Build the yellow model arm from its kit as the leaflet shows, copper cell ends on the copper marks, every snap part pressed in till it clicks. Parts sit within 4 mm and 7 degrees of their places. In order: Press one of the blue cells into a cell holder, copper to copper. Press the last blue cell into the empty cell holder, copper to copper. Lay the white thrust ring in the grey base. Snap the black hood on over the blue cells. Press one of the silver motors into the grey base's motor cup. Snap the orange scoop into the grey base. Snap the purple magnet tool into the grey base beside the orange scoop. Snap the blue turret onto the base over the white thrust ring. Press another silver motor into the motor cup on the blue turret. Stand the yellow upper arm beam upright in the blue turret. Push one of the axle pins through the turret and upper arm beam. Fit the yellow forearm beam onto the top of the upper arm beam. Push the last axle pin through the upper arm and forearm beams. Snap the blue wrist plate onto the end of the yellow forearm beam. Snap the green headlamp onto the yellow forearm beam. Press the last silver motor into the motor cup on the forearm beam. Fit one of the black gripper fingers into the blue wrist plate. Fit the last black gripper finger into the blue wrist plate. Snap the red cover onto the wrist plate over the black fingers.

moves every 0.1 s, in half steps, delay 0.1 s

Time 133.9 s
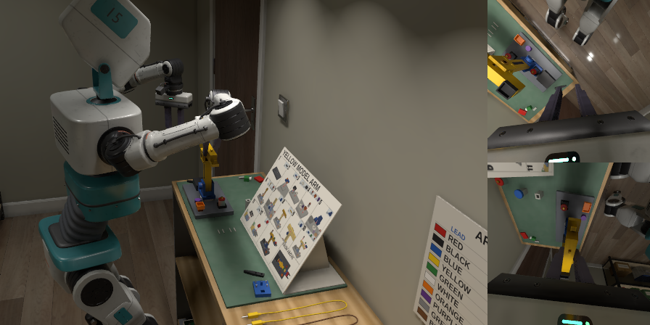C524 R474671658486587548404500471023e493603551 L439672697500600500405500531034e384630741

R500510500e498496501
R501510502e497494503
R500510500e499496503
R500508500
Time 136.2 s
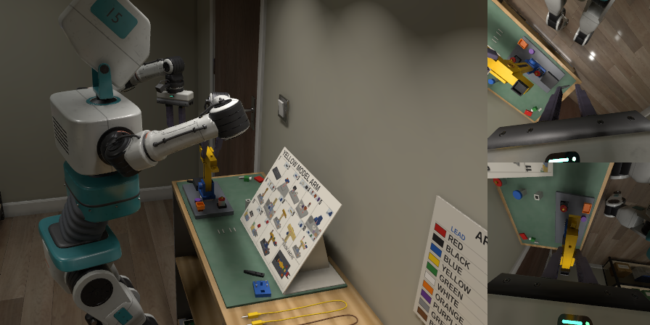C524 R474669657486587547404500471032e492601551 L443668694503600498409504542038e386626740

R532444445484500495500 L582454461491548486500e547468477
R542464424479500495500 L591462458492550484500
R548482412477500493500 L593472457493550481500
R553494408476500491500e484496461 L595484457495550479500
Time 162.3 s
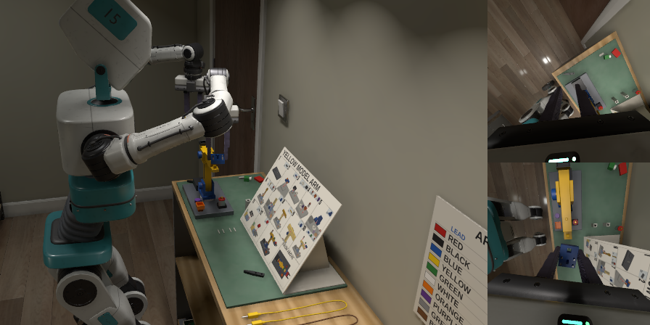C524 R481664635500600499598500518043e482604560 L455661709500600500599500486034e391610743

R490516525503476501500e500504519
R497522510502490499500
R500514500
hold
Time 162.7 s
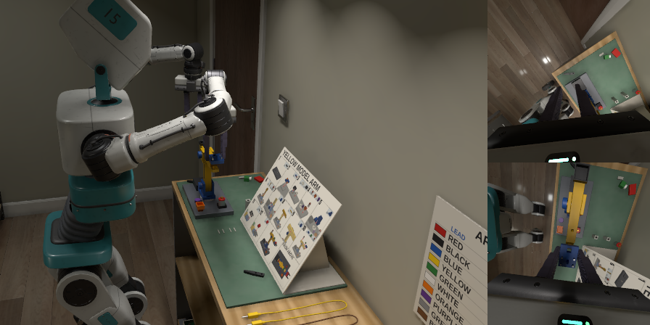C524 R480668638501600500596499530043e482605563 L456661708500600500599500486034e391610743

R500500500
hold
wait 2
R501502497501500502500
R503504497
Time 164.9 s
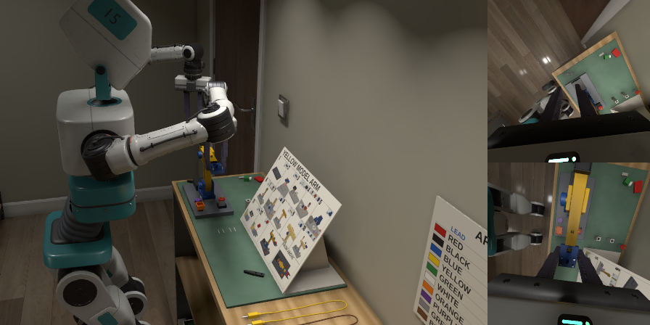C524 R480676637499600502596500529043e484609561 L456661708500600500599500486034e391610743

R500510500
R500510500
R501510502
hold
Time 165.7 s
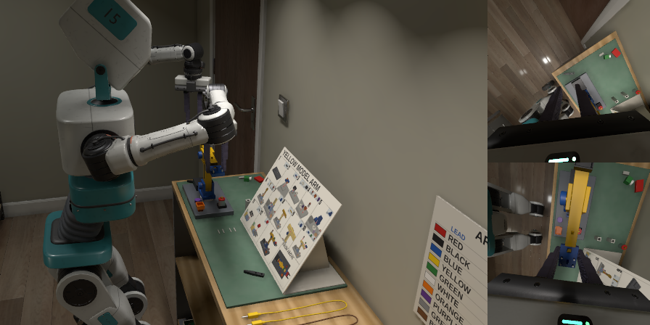C524 R480678637499600502596500529043e485610561 L456661708500600500599500486034e391610743

R498496501
hold
R500498500
hold
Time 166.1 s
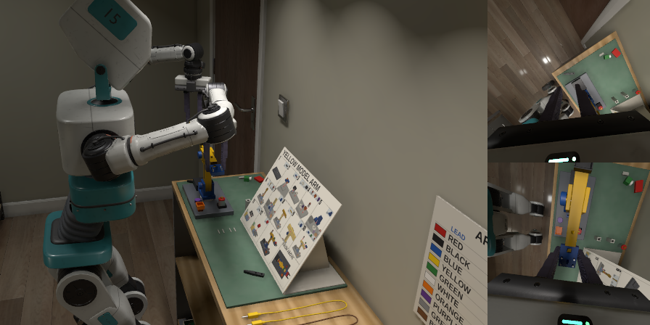C524 R480677637500600502596500529043e484610561 L456661708500600500599500486034e391610743

R500500500500500500514
R500500500500500500509
hold
hold
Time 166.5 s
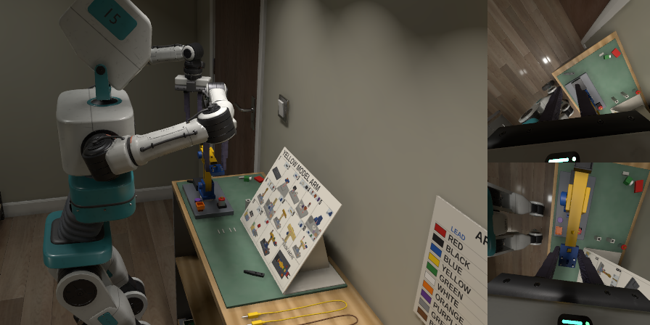C524 R480677637500600501596500529057e484609561 L456661708500600500599500486034e391610743

R500492500 L507506502500494500505
R501474497500502500500 L522518503499482498500
R506458487500508500500 L540532505499468496500
R517450463500520500500 L558546508498454494500
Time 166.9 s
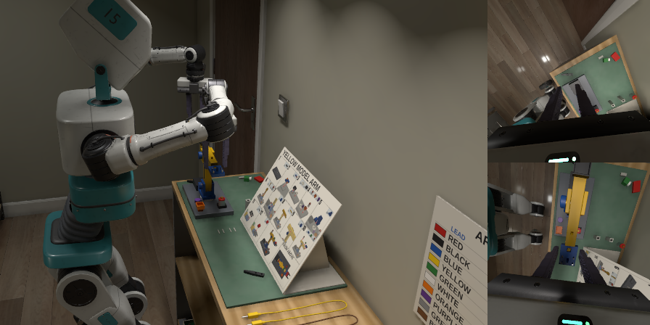C524 R480672636500600502596500527052e484607560 L460664709501600500600499500038e394611743

R529452437498530501500 L570554507498446494500
R534464421498532501500 L573558509498442494497
R536476415498532501500 L573558509497442492500e542508488
R538484415498530501500 L573558509497442492500e542508486
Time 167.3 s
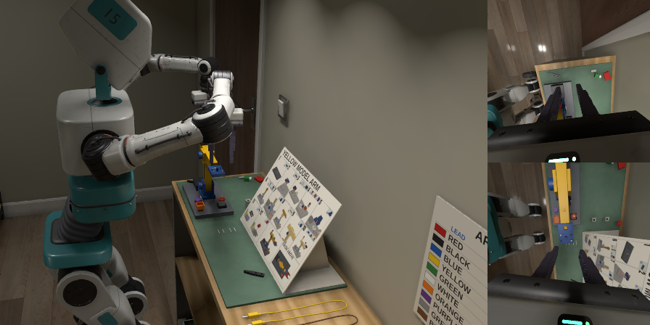C524 R487663620500600501600500503052e482605545 L476677711505600499591496542039e403613740

R538488415498530501500e483498426 L573558511497442492500e545512484
R536492415498530501500 L573560509495442491500e545518484
R533494423498528501500 L571560509493442492500e545520482
R528494435498524501500 L569562510493442492500
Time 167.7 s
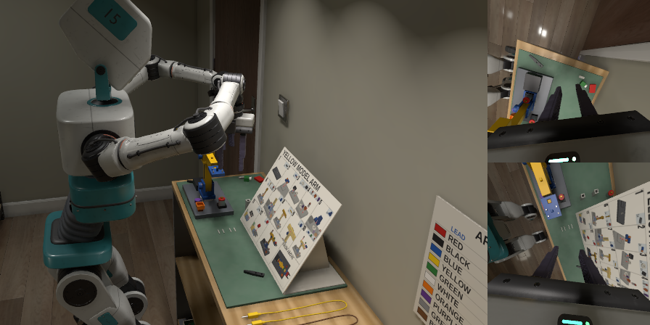C524 R495661602500600501598501481052e478605529 L492690713510599499564495577036e414616736

R523496450497518499500 L568564508493442492500
R516496467497512499500 L564566508493442492500
R508498480498508501500 L556566508492446494500
R504498492 L542562506492454494500
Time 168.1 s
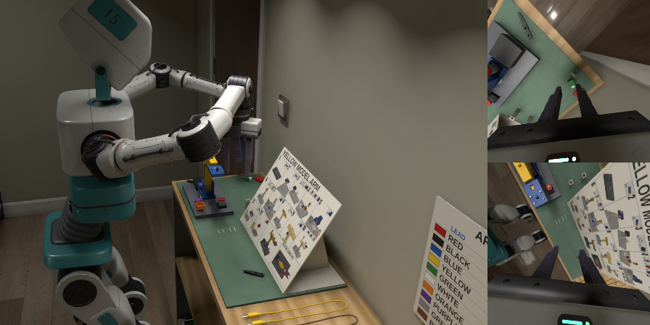C524 R499660594500600500596500470052e476606523 L505705714514599498525498597036e423624731

L528552503494464494500
L513538502499480496500e508510493
L503526501499494498500
hold
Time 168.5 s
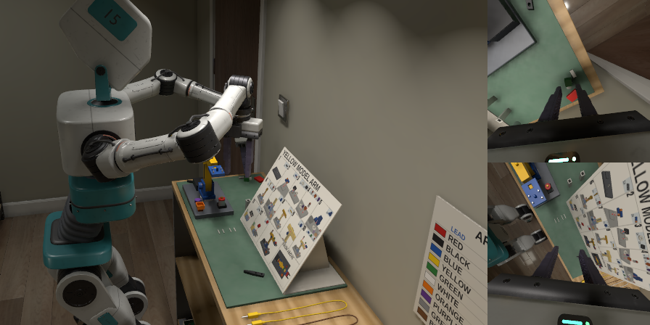C524 R499660593500600500595500470052e476607523 L509713715517599499509500600036e426627729

L500502500
hold
hold
hold
L500508500
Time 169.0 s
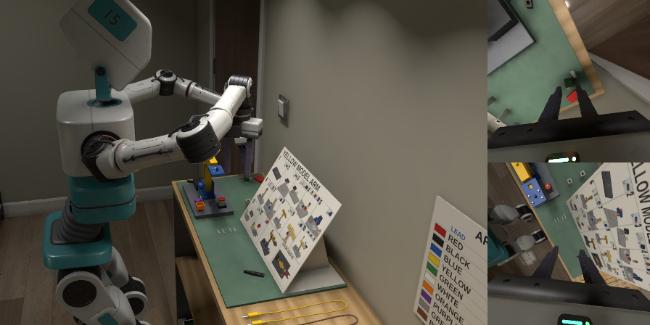C524 R499660593500600500595500470052e476607524 L509714715517598498509500600036e426628729

L500520500502498499500
L500532500
L502536499
L500528500
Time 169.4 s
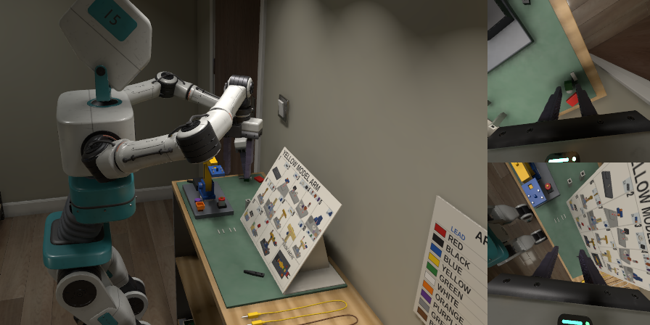C524 R499660594500600500595500470052e476607524 L509720715517598499508500600036e427631729

L499518498
L500508500
hold
hold
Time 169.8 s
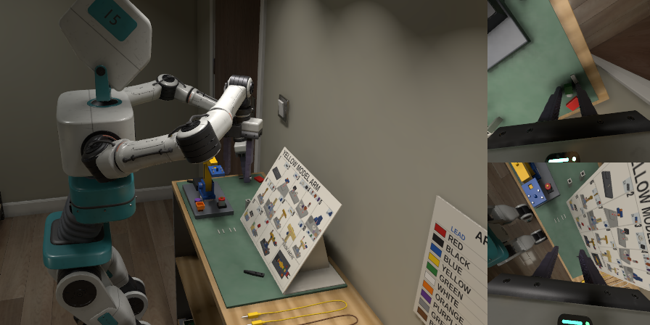C524 R499660594500600500595500470052e476607524 L509723715518598499508500600036e427632729

L499500498500500500473
hold
hold
hold
L500496500
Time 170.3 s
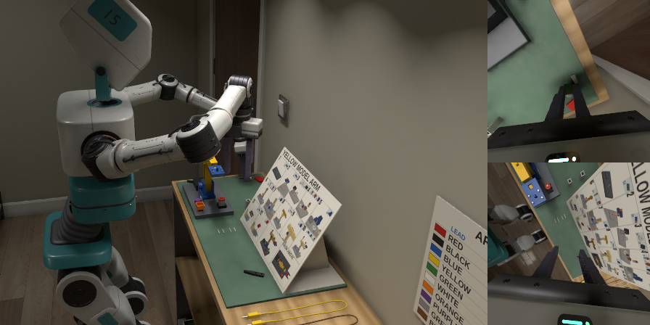C524 R499660594500600500595500470052e476607524 L509723715518598499508499600020e427632729

L499474498500504500500
L499448496501510502500
L494422487501520502500e494456502
L488406477501530504500e492448501
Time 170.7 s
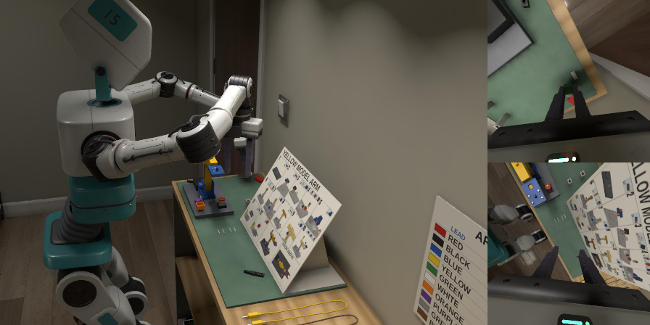C524 R499660594500600500595500470052e476607524 L508712713517599498516499599020e426627729

L484398465503534503500
L481402458504534505500
L477406453502534506500
L475410445501534504500
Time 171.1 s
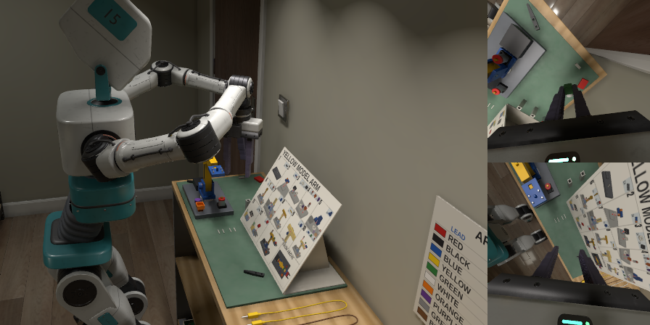C524 R499660593499600500595500470052e476606524 L504690704514599496541498591020e424617729

L471416440501534504500e494456489
L469420435501534504500
L467426429501534504500
L465434423499534504500
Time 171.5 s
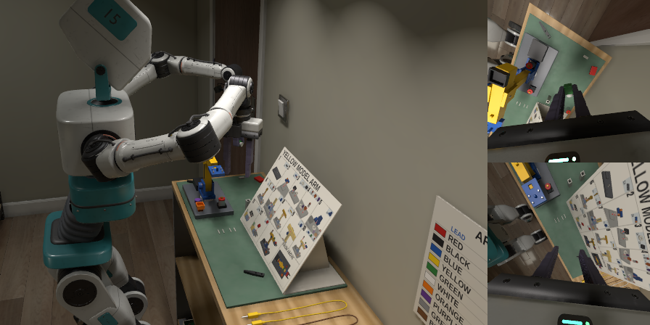C524 R499660593500600500595500470052e476606524 L497672690511599495563497577020e423608727

L463442418499534503500
L460448414499534503500
L458460409499536503500e510470473
L457470407499536503500
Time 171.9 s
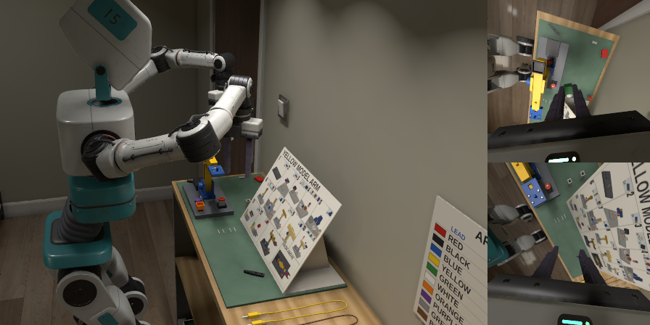C524 R499660594499600500595500470052e476606524 L488661671507599492582498558020e424602722

L456484403499534503500
R500500500 L457500407499532503500
L463520424498530501500
L472534444498524501500
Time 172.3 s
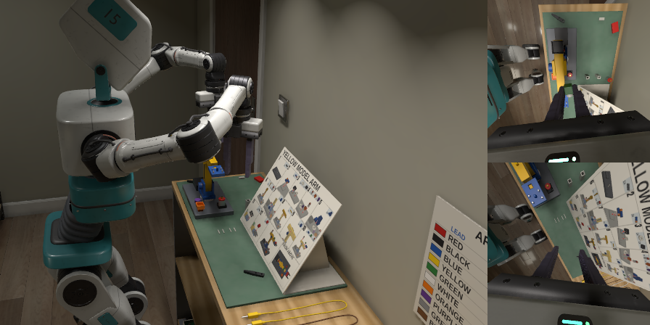C524 R499660593500600500595500470052e476606524 L479661652504600491594499535020e429600716

L486534471498514501500e511508494
L495528491498506501500
L498516501
hold
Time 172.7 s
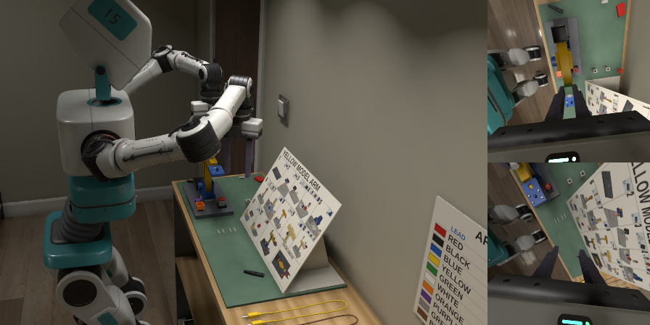C524 R499660593500600500595500470052e476606523 L477666648503599490596500529020e430602715

hold
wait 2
L500502500
L500508500
L501510502502498499500
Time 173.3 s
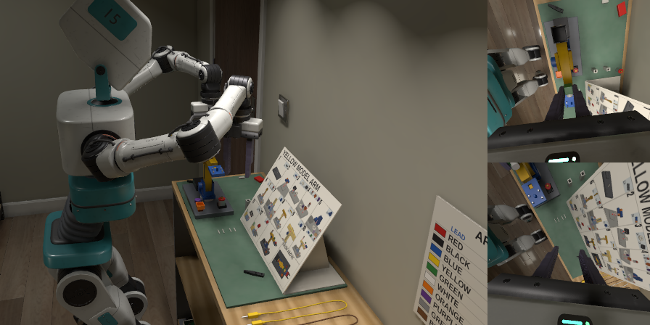C524 R499660593500600500595500470052e476606523 L477667648503599490596500529020e430602716

L501510502
L500510500
L500510500
L501510502
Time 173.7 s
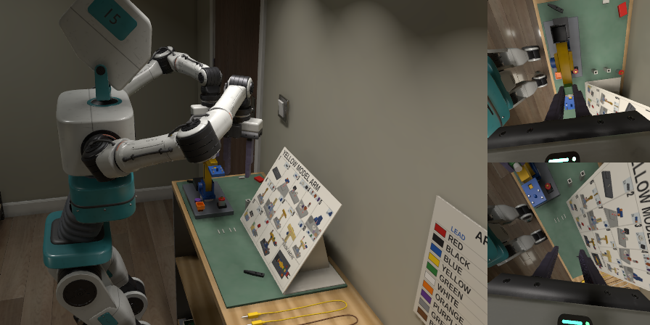C524 R499660593500600500595500470052e476606523 L477669648504599491595499530020e431603716

L501510502
L498510501
L498508501
L501508502
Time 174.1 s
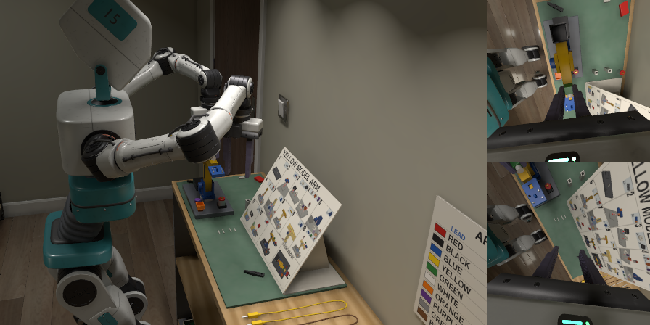C524 R499660593500600500595500470052e476606523 L477671648504599490595499530020e431604716

L501508502
L501506502
L499500503
L499498503
L500498500
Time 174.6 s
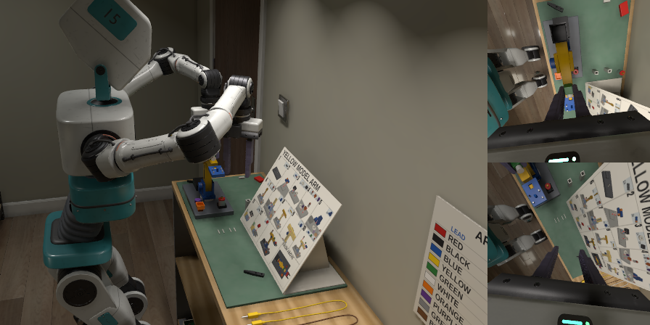C524 R499660593500600500595500470052e476606523 L477671648504599490595499530020e431604716

L500498500
hold
hold
L500498500501500502515
L500498500501500502508
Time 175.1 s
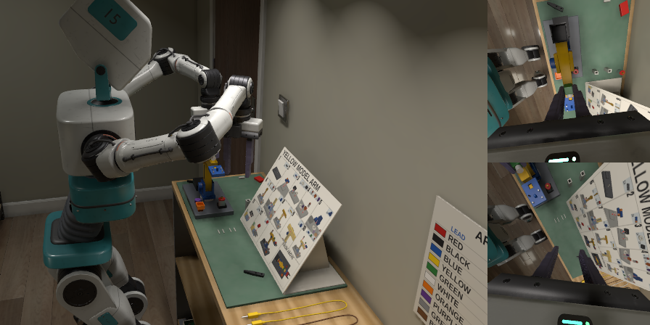C524 R499660593500600500595500470052e476606523 L477671648503599490595500530020e431604716

hold
hold
L500492500
L501472497
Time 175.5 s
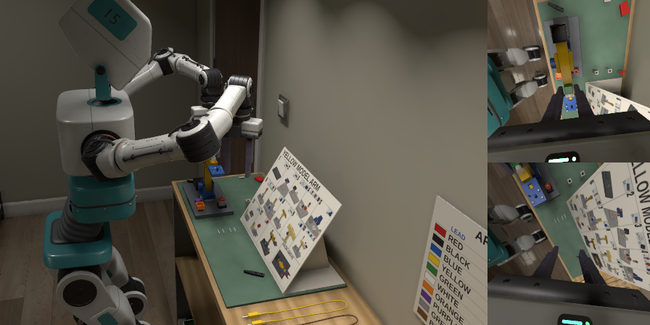C524 R499660593500600500595500470052e476606523 L477670648503599490595500530028e431604716

L501448502501500497500e489474493
L499432515502502495500e478466499
L510440535504502492512
L533484554502500493500
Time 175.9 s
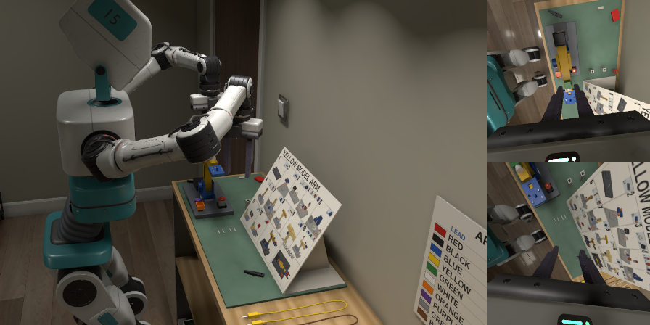C524 R499660593500600500595500470052e476606523 L478657652507599492596496529028e427598716

L556526563502498493500
L570550554502492493500
L578558536498484488500e513528506
L581562521492476484500e514528504
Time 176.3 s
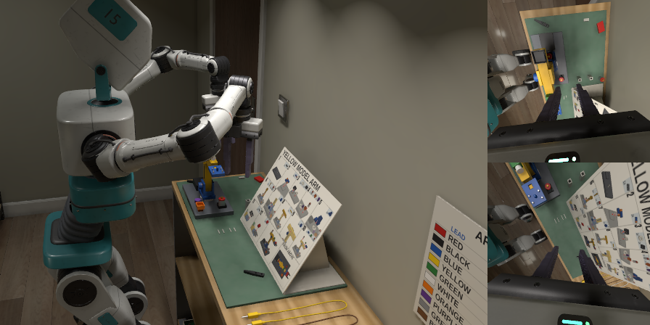C524 R499660594500600500595500470052e476606523 L492666663513599492593490535040e428604719

L582562512490470482500e514534504
L584564503488468483500e521536495
L585564496486468484500
L583564490482468485500
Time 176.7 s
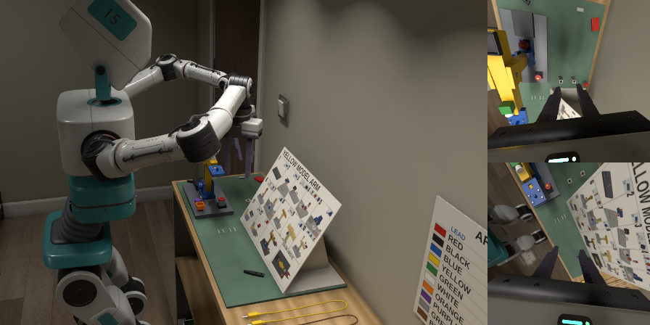C524 R499660593500600500595500470052e476606523 L511680664527596488581485556040e433613718

L582564486481468488500
L583564482480468490500
L581562476480468490500e533546467
L578562475478468491500e535544460
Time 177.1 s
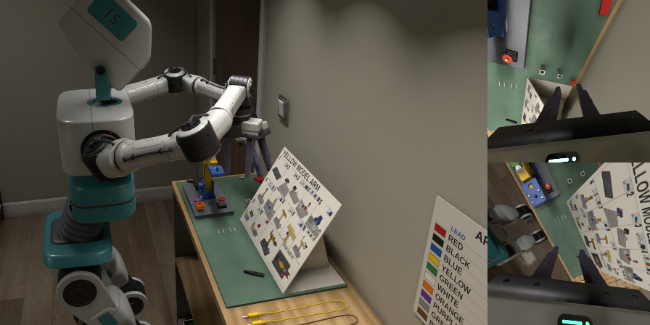C524 R499660593500600500595500470052e476606523 L526692661535592482566489574040e438621714

L571560473478470493500e531550460
L559554475481474494500e526552464
L542544481485482494500e516538473
L521532488492490496500
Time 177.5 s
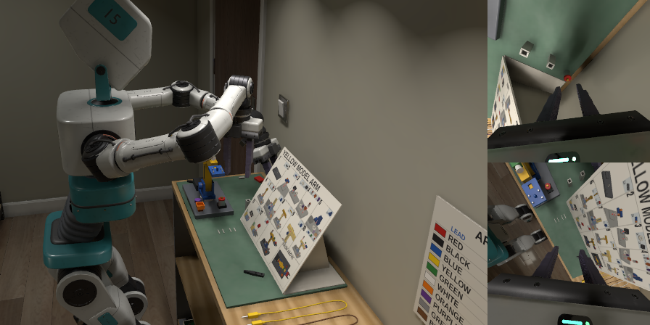C524 R499660593500600500595500470052e476606523 L541706656543587477549499587040e446633704

L506522494
L501510497
hold
hold
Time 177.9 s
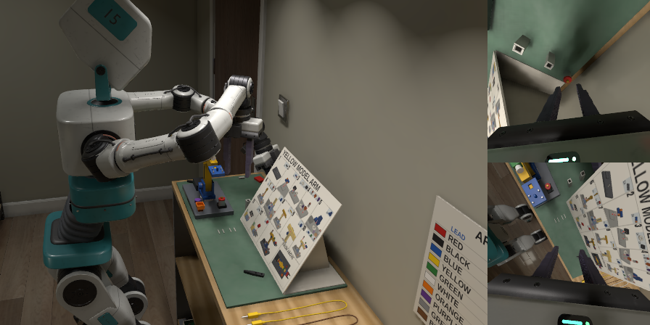C524 R499660593500600500595500470052e476606523 L542709656544587477547499588040e446635703

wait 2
L500512500498500501500
L500524500
L500538500
L499542498
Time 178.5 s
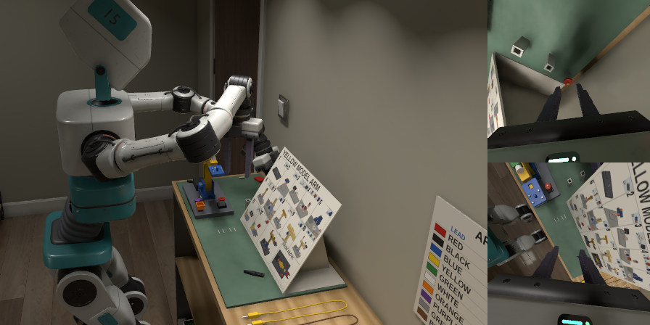C524 R499660593500600500595500470052e476606523 L542713656544587476547500588040e446638703

L499536498
L500522500
L500510500
hold
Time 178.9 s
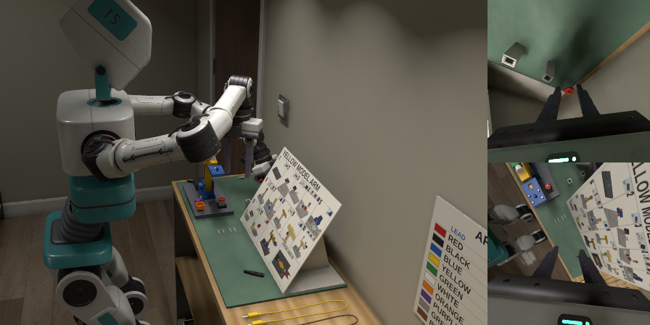C524 R499660593500600500595500470052e476606523 L542719655544587476547500588040e446642702

hold
L500500500500500500472
hold
hold
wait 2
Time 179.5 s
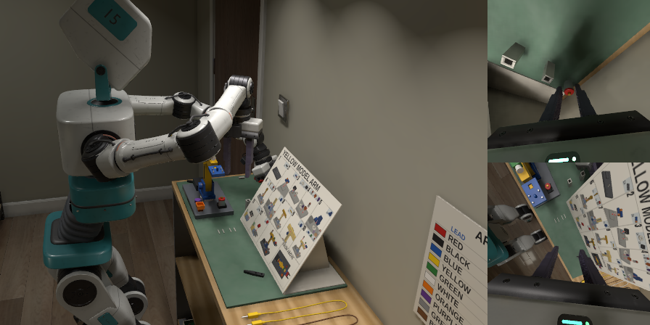C524 R499660593500600500595500470052e476606523 L542719655544587476547500588023e446642702

hold
L498488501
L496466499500502500500
L483440500501506502500e491460522
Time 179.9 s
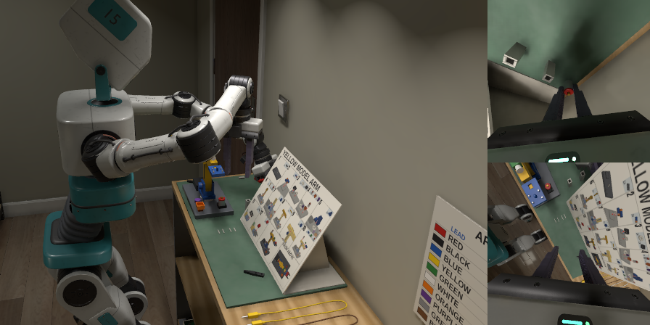C524 R499660593500600500595500470052e476606523 L541716655544586476548500588023e446640703

L462422500502512506500e482446534
L446414502502514506500e473444545
L438416504502516506500e468448547
L434420506500516506500e465456546
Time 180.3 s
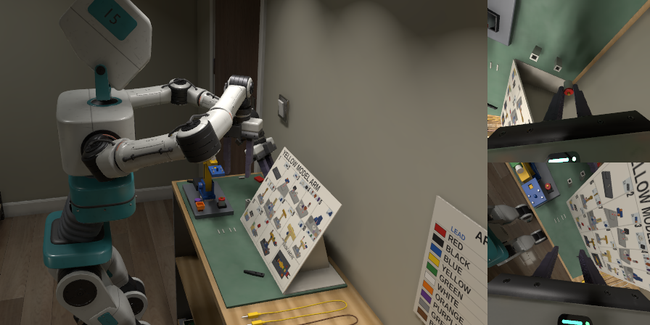C524 R499660593499600500595500470052e476607523 L531698656539588474556500583023e441628712

L431420509500516506500e461458545
L428424512501516504500e456458545
L427426515501516504500e455460541
L424428518499516504500
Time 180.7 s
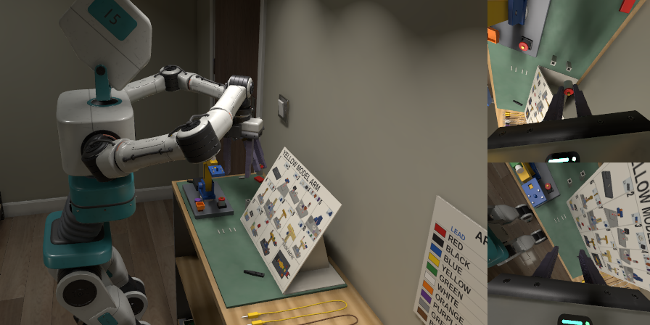C524 R499660593499600500595500470052e476606523 L515681659534589470565501576023e431619723

L422432520501516504500
L421436523501516502500
L420438526501516502500
L417442529501516502500
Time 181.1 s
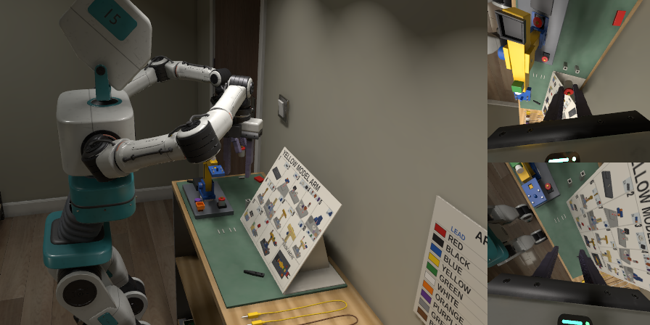C524 R499660593499600500595501470052e476606523 L498667664530590467573500568023e419614732

L414448532501516502500e432486536
L412456534502516499500
L411464535502516499500
L416480533500516500500
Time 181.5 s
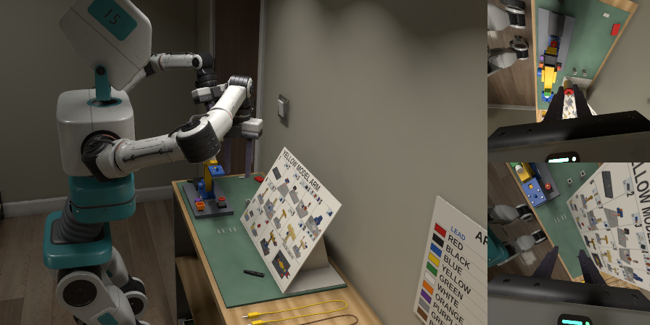C524 R499660593499600500595501470052e476607523 L479657672527590465581499559023e403613740

L429500529500514500500
L452516521
L478524510501504502500
L494520502
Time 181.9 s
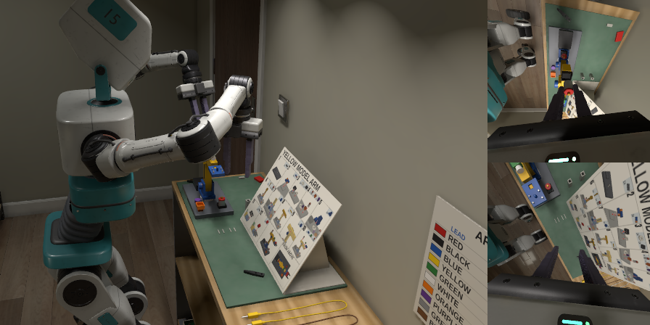C524 R499660594500600500595500470052e476607523 L468659676525590463584498554023e393617745

L500510500
hold
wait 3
L500502500
L500508500
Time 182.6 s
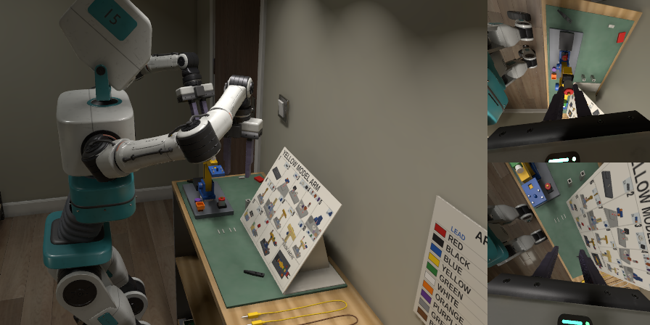C524 R499660593500600500595500470052e476606523 L468660676525590463585499553023e393618745

L500510500497500499500
L500510500
L501510502
L500510500
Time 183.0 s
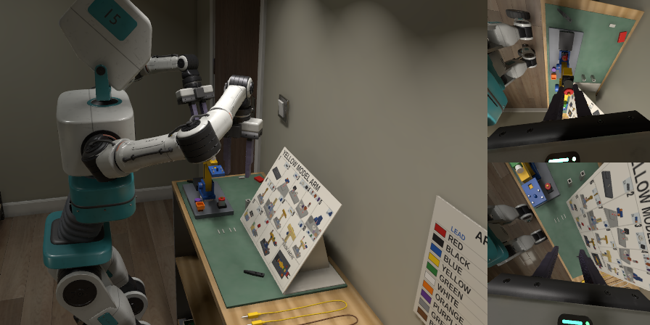C524 R499660594500600500595500470052e476606523 L468663676525589462585499553023e392619745

L500508500
L500508500
L500508500
L500508500
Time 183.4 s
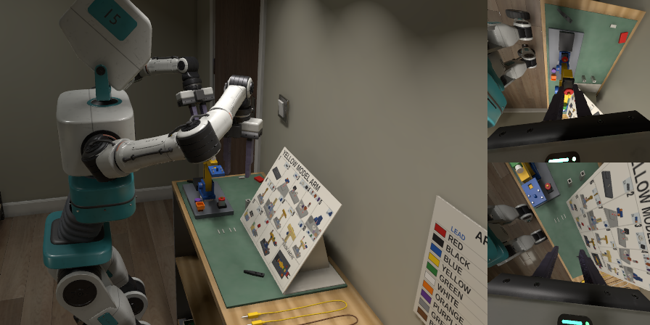C524 R499660593500600500595500470052e476606523 L468665676525589462585499553023e392620745

L499510503
L499510503
L500510500
hold
